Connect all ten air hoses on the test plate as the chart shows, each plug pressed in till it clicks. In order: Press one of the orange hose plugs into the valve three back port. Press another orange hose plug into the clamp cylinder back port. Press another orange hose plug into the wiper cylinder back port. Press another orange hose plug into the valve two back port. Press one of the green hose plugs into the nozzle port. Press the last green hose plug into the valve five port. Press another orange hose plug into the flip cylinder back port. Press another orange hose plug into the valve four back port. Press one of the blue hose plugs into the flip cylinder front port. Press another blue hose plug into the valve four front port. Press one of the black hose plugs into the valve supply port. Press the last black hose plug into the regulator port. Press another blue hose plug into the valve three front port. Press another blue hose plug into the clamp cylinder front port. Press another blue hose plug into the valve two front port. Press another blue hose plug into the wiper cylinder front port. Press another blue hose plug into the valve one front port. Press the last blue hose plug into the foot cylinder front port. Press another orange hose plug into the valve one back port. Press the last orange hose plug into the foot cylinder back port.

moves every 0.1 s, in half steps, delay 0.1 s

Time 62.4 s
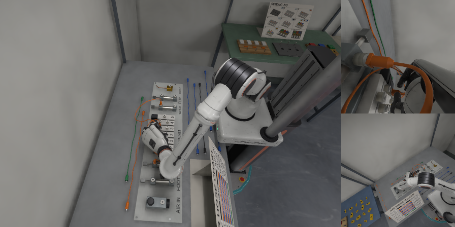C554 R494702370526553581409486538009t525545654i525589656m509562600r486557592l469556580e555586349

R492456466m499500503l500500502
R495468478t500501500m500500503r500500501l500500502
R498488492i500499500m500500503l501500502
Rl501500502
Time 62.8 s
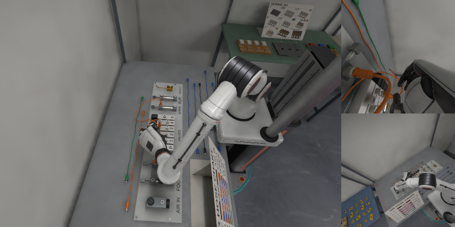C554 R492696365526553581409486538009t524545655i525589657m509561604r486557594l469556582e557585349

Rm500501502l501500502
R502494504t500497500i500502499
R502464504t499491500i499508499
R500428508498502504500t499488501i499510499
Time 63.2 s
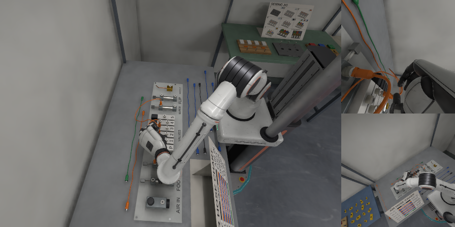C554 R492693365526553581409486538014t524542655i525592656m509562606r486557594l470556584e558583350

R489404530489512516500t499491500i499508500
R476396555483524525500
R465412579479536531500
R458440590480542535500
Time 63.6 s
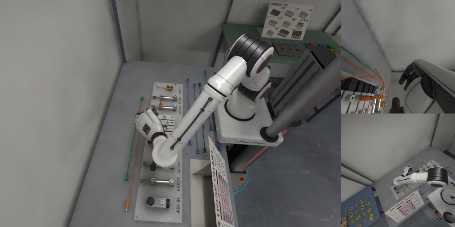C554 R488674375528567569420477555026t523533655i524599656m509562606r486557594l470556584e562570364

R454460594482548537500
R456474590484550539500
R460488582488548538500
R460496578492548540500
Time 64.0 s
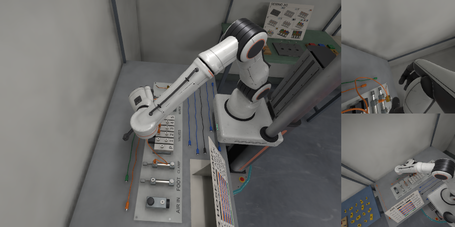C554 R478669393528583548454468583026t523533655i524600656m509562606r486557594l470556584e558569374

R465504573494548540500
R465508573494550540500
R467512569496548538500
R469516567498550540500
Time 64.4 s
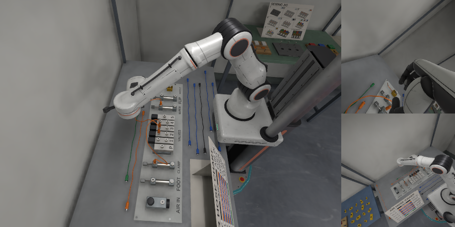C554 R469671408517592535499465594026t523533655i524600656m509562606r486557594l470556584e550573380

R473520563500550540500
R475524561500550538500
R477528559502548536500
R479532557504550536500
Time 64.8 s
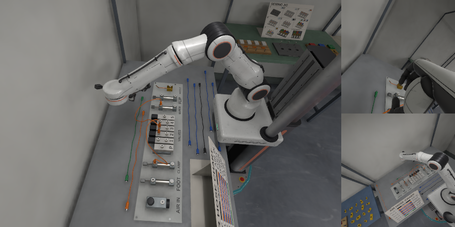C554 R462677421503595531544471585026t523533655i524600656m509562606r486557594l470556584e541580386

R483538557506552536500
R486542553506550534500
R490546552509550532500
R494554552511554531500
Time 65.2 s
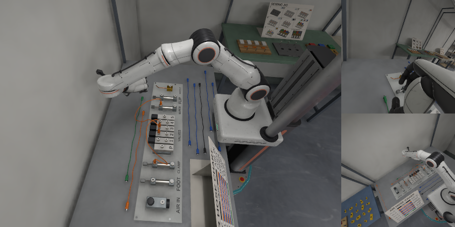C554 R458686434491592538580483558026t523533655i524600656m509562606r486557594l470556584e533590392

R500568548513554529500
R504578540513552527500
R507588532513546523500
R507588522509534514500
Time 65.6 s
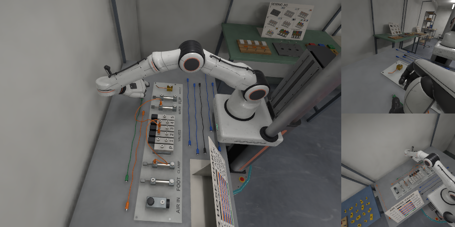C554 R458703444492585552598497519026t523533655i524600656m509562606r486557594l470556584e524607398

R508576510506518508500
R506556504502506504500
R502528500498500502500
hold
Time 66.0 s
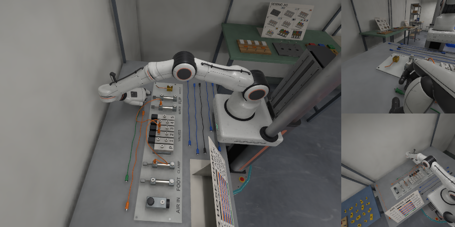C554 R459716445495583555600500510026t523533655i524600656m509562606r486557594l470556584e521617400

hold
hold
hold
hold
hold
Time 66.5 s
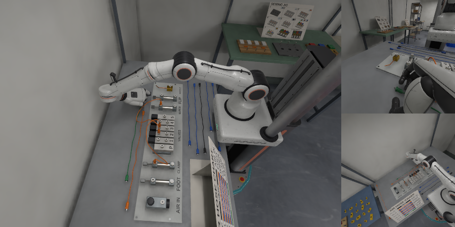C554 R459716445494584554599500510026t523533655i524600656m509562606r486557594l470556584e521617400

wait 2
R518512499500502500500t501508500i501495500
R532526499500504500500
R526528501500504502500
R514522501i500495500
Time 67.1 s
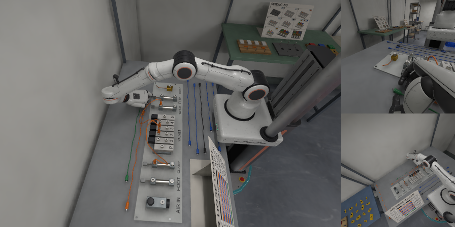C554 R463721445495584554600501508017t524541655i524595656m509562606r486557594l470556584e521616400

R508518500500502500500i500495500
R504516500i500495500
R502512500t500502500i501495500
R502508500t500503500i501495500
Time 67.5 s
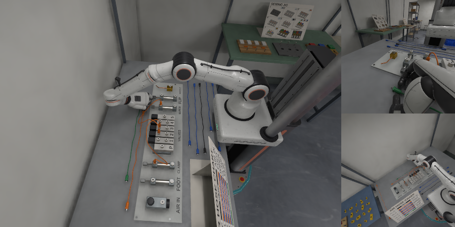C554 R464725445496584555600500507013t524542655i525590656m509562606r486557594l470556584e521618400

Rt500503500i501495500
Rt499503500i500495500
Rt499503500i500495500
R504502502t499504500i500495500
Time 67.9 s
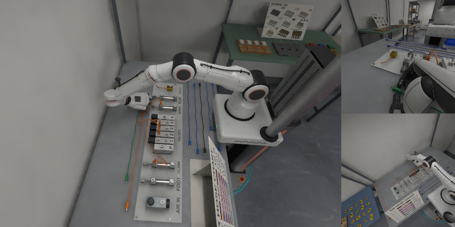C554 R464725445495584555600501507007t525545655i525584657m509562606r486557594l470556584e521618400

Rt499504500i500495500
Rt500504500i501495500
Rt500504500i501495500
Rt500502499i501497498m500500499
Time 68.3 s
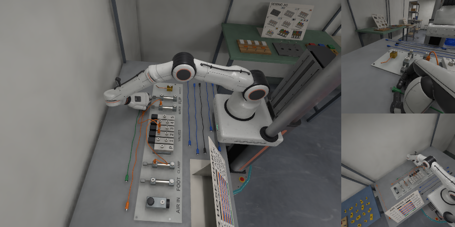C554 R464725445495584554600501507001t525548655i526579657m509562606r486557594l470556584e521618400

Rt500509496i501492495m500500496r500500497l500500498
Rt501514494i502486492m500499495r500500496l501500496
R502496500t501515494i503486493m500500495r500500496
R502466502498500500500m500500495r500500496l501501496
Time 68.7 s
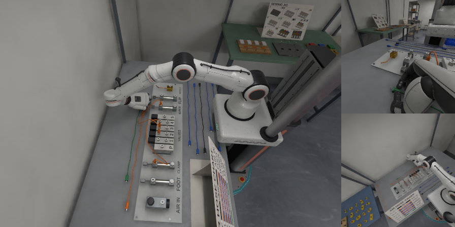C554 R464725445496584554600501507000t525550654i526577656m509561601r486557590l470556581e521618400

R500430504496502502500t501513495i502488494m500500495r500500496l501501497
R491398516490506510500t501511495i499489494m500500496r500500496l501501497
R483386529483512515500t502513494i500488493m500500496r500501496l500501497
R474382543477516521500t503515494i503486493m500500496r500501496l500501497
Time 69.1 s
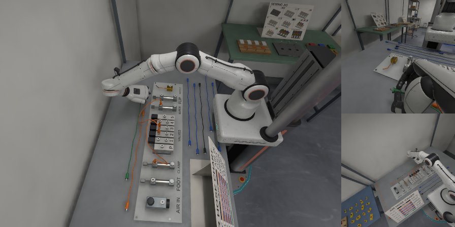C554 R461705448492587548600508503000t523550654i526577656m509562595r486557585l470557577e526604404

R470386549473516525500t503515493i503486492m500500496r500501496l500501497
R465388557473516529500m500501496r499501496l500501497
R461390562473514533500r499501497
R459394566472512535500
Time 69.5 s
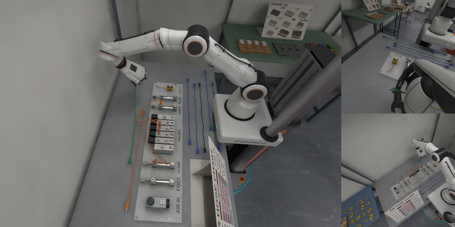C554 R453681459477592532595528488000t524550655i528577657m509563590r486559581l469559573e533592415

R459402566472508537500m500501499r500502499l500501499
R457404570474506539500
R457406574476502541500
R454406578476500545500
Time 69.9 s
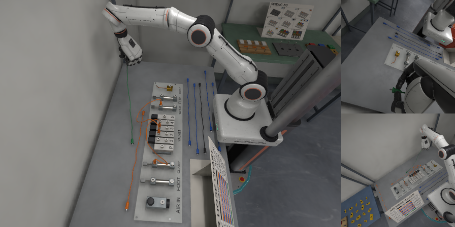C554 R442660473453587516584549475000t524550655i528577657m509564589r486560580l469560572e538590426

R456408582478498547500
R464414585478494549500
R472422585476490551500
R503444572470490547500
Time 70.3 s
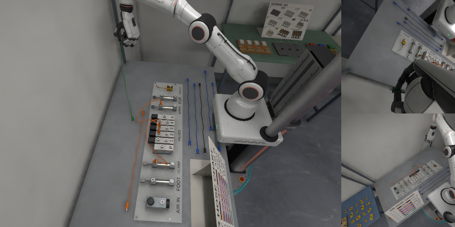C554 R433640490426567499564569467000t524550655i528577657m509564589r486560580l469560572e542596441

R536476552464492538500
R561500523467496525500
R574522497470500509500
R583538478470502499500
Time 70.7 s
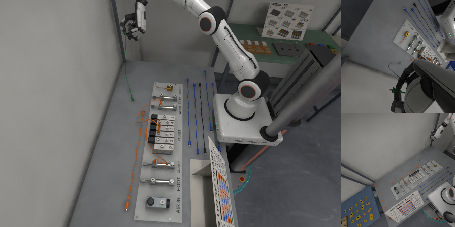C554 R444639495416550482552570450000t524550655i528577657m509564589r486560580l469560572e554587447

R589546472470504495500
R598554466468506491500
R602558462468508489500
R602566458469508487500
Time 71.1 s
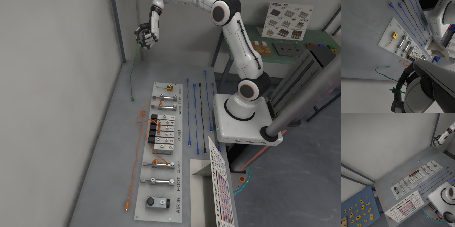C554 R464650488416549476551555433000t524550655i528577657m509564589r486560580l469560572e566576446

R602568456469508485500
R600572456471510485500
R598576458471510483500
R592580460469510483500
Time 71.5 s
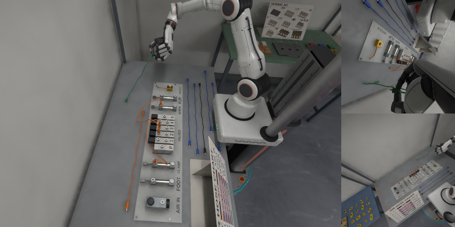C554 R485665479418550473548534419000t524550655i528577657m509564589r486560580l469560572e573572446

R590586460469512483500
R584590462469512483500
R578594465469512485500
R561592473473508487500
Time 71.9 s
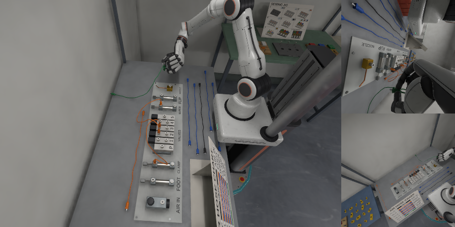C554 R503685471420552469541509409000t524550655i528577657m509564589r486560580l469560572e576576453

R547588478479506487500
R525572487488504491500
R510556492
R504534496
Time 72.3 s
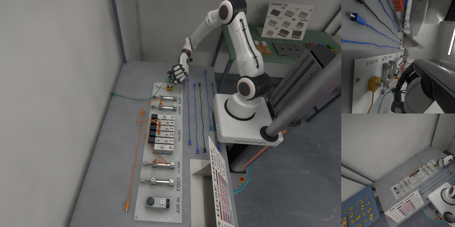C554 R510701468422552466538497407000t524550655i528577657m509564589r486560580l469560572e574585461

hold
hold
R502498498500500498500t503512495i501489494r499501499
Rt503507497i500493497m500501499
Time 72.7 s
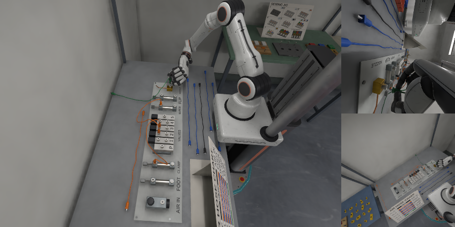C554 R510703468422553466538497408000t524550655i527577657m509564589r486560580l469560572e574586462

hold
R500504496492500498500
R500512494486500497500
R500516496488500497500t501508497i501492496
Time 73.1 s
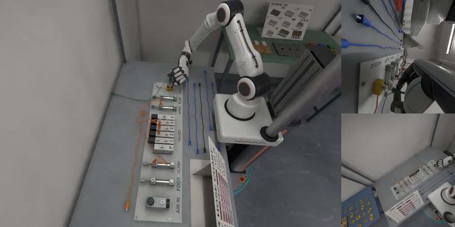C554 R510704468423552463538491408000t525550655i526577657m509565588r485561579l469560572e573589464

R502512498t501507497i501493496
R502510498m500499501
R502510496
R500508496t502508497i502492496
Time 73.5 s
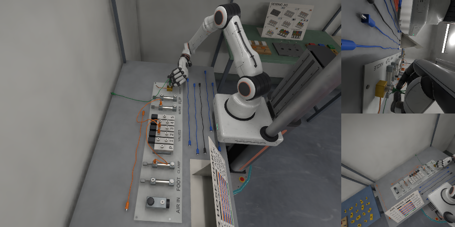C554 R510707468423552462538489408000t524550655i526577657m509564589r485561579l469560572e572592465

Rt502510496i502491495
Rt502511495i502490494
Rt503513494i502488493
Rt503514494i502487492
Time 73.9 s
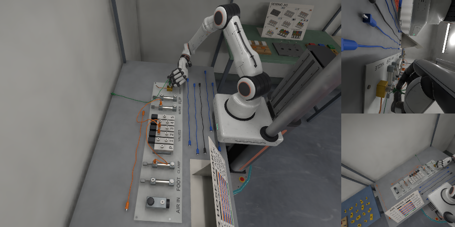C554 R510707468423552462538489408000t524550654i526577657m509564589r485561579l469560572e572592465

Rt503515493i503486491
hold
hold
hold
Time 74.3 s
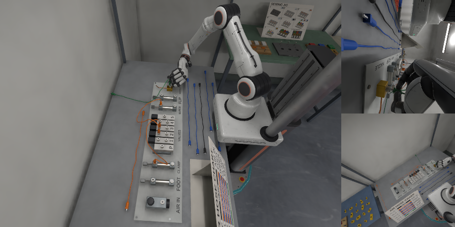C554 R510707468423552462538489408000t524550654i527577657m509564589r485561579l469560572e572592465

R504504498
R508508500t504522489i504479487
R508512500t505524487i505477484
R504516498t506525487i505476484
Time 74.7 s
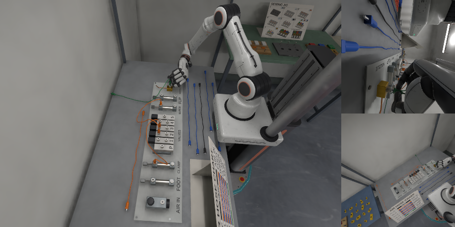C554 R510708468423551462538489408000t523550654i526577657m509564589r485561579l469560572e572593466

R502518496
R502520496
R502516496t505525487
hold
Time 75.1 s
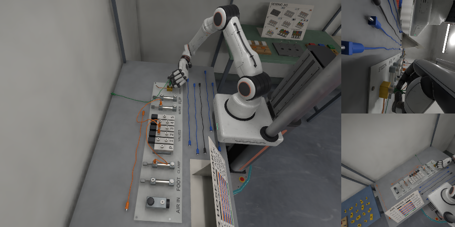C554 R511710468423552462537489408000t521551654i526578658m509564589r485561579l469560572e572594467

hold
R502502496t504513494i503486492
R502492496t501500500i500499500
R504490498t500499500i500501500
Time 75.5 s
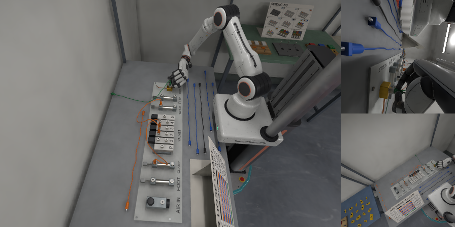C554 R511709468423552462538489408000t522550654i526578658m509564589r485561579l469560572e572593466

R506488500t499498499i499502500
R514480507i499503500
R524472511t500497500i500503500
R533462515t501493500i499509499m500498507r500498506l501498505
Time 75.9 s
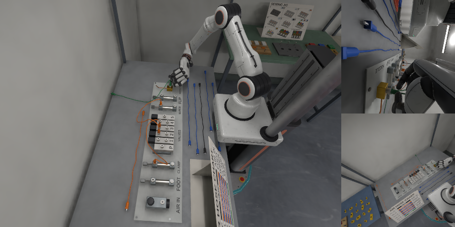C554 R514705470423552463537489408003t521548654i526581658m509564589r485561579l469560572e575591466

R535458516t502495501m500497510r500498505l501496507
R524472509498500500500t502499501m500499512r500497510l502495507
R508490500t502501501m499500509l501498506
R500500498m500500503r500500505l501500505
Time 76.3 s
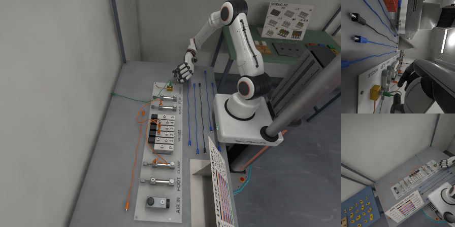C554 R519699472423551462537488408009t523545655i525589657m509561602r486557589l470555580e579587465

Rm500500503r500500503l500501504
Rm500501502r500500503
hold
Rr500500502
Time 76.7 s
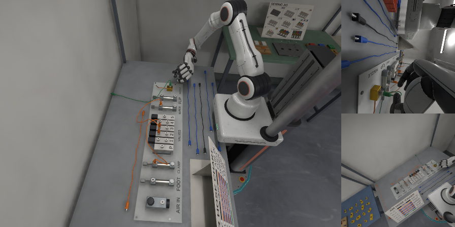C554 R519699472423551462537488408009t524545655i525589657m509562605r486557593l469556584e578588465

R500498496m500500501
hold
hold
hold
R506466496504496500500t500495499i499505499
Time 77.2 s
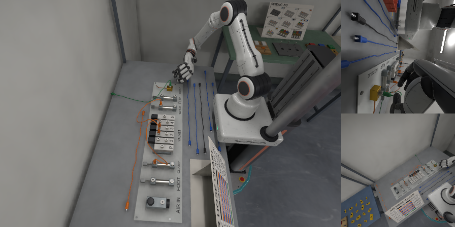C554 R519699472423551462537488408009t524545655i525589657m509561605r486557594l470556584e578587465

R512436493512492497500t500489500i499510499
R527436483527480489500t499489500i499510500
R537452478537468484500i499506500
R535464484543460482500
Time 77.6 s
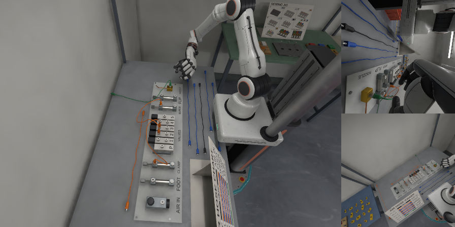C554 R524688469432563463549501413025t523534655i524599657m509562605r486557594l470556584e581573452

R526474491545456482500
R514482501543458484500
R506484510545458484500
R497486520545458484500
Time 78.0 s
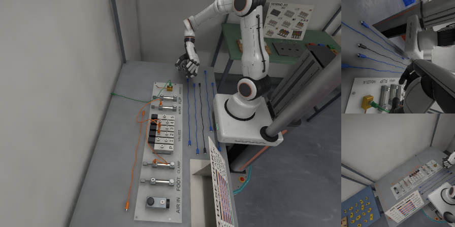C554 R529685469451582469574520436026t523533655i523600656m509562605r486557594l470556584e580563437

R487490527545456486500
R473492533547454488500
R460496536544456490500
R446498540544456492500
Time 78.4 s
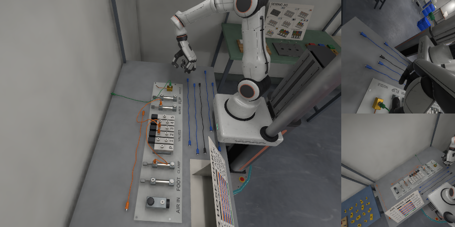C554 R525684477467593485592528473026t523533655i523600656m509562605r486557594l470556584e577561428

R430500543544454494500
R412502540544454498500
R398506534542454500500
R385508525540452502500
